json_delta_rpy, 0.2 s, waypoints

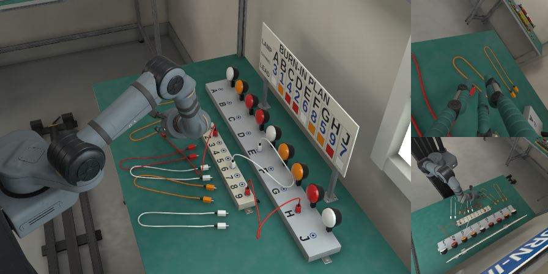R 555 99 904, 15 81 -57, 11 56 82, 30. Base. Camera -146 -888 1945, 50 54 -68, 72 -69 -2

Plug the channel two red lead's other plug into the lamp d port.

{"arm": {"position": {"x": 18.3, "y": 4.6, "z": -70.0}, "rotation": {"roll": 8.9, "pitch": -2.4, "yaw": -6.1}}, "base": {"forward": -0.3, "left": -0.6, "turn_left": 0.0}}
